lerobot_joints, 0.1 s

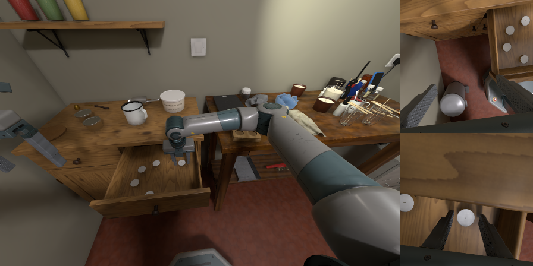R joints 82 13 -94 103 -107 86 -89, 560 32 26, 15 0 -99, 0 -100 0, 54. L joints 109 78 -84 123 107 -108 48, 423 439 266, 0 0 -100, 0 -100 0, 128. Torso joints 610. Base. Head -7 41. Camera 138 -8 589, 74 -9 -66, -12 -99 0
{"right_j1.pos": 82.4, "right_j2.pos": 13.1, "right_j3.pos": -94.4, "right_j4.pos": 103.3, "right_j5.pos": -107.3, "right_j6.pos": 86.0, "right_j7.pos": -88.7, "right_grip.pos": 42, "left_j1.pos": 108.7, "left_j2.pos": 78.0, "left_j3.pos": -84.0, "left_j4.pos": 123.1, "left_j5.pos": 107.1, "left_j6.pos": -107.9, "left_j7.pos": 48.0, "left_grip.pos": 100, "t1.pos": 609.8, "forward.pos": 0.0, "left.pos": 0.0, "turn_left.pos": 0.0, "pan.pos": -7.0, "tilt.pos": 41.4}

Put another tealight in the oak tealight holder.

{"right_j1.pos": 81.8, "right_j2.pos": 12.9, "right_j3.pos": -94.9, "right_j4.pos": 102.8, "right_j5.pos": -108.1, "right_j6.pos": 85.5, "right_j7.pos": -88.8, "right_grip.pos": 42, "left_j1.pos": 108.7, "left_j2.pos": 78.0, "left_j3.pos": -84.0, "left_j4.pos": 123.1, "left_j5.pos": 107.1, "left_j6.pos": -107.9, "left_j7.pos": 48.0, "left_grip.pos": 100, "t1.pos": 609.8, "forward.pos": 0.1, "left.pos": 0.0, "turn_left.pos": 0.0, "pan.pos": -7.0, "tilt.pos": 41.4}
